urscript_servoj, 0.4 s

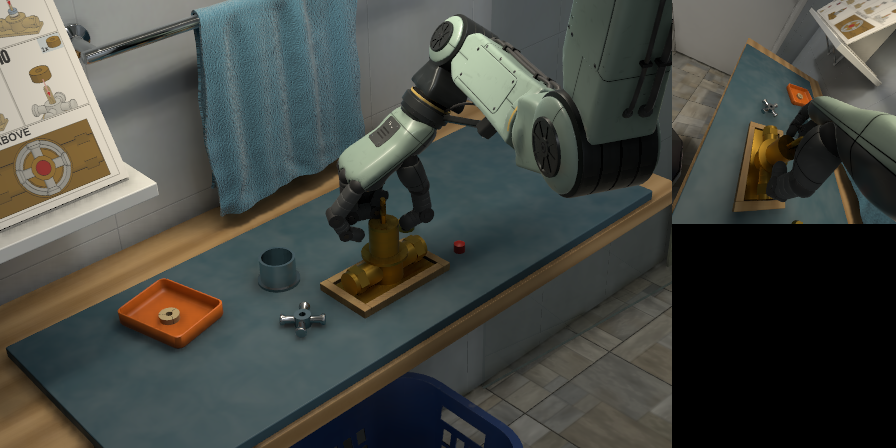R joints 45 7 82 37 -91 -94, 450 -201 86, 1 -1 -100, 66 75 0, 30, tips 22 22 129, 22 90 131, 8 53 89, -13 48 79. Torso joints 786. Camera -98 792 814, 45 -72 -53, -87 -50 -6
servoj([0.7910, 0.1224, 1.4376, 0.6463, -1.5925, -1.6409])
rq_move(189)
set_thumb([0.022, 0.022, 0.129])
set_index([0.022, 0.090, 0.131])
set_middle([0.008, 0.053, 0.089])
set_ring([-0.013, 0.048, 0.079])
set_torso([0.786])

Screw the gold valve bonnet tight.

servoj([0.7086, 0.3026, 1.1948, 0.5413, -1.8542, -2.1172])
rq_move(202)
set_thumb([0.022, 0.027, 0.129])
set_index([0.022, 0.086, 0.131])
set_middle([0.008, 0.052, 0.089])
set_ring([-0.013, 0.049, 0.079])
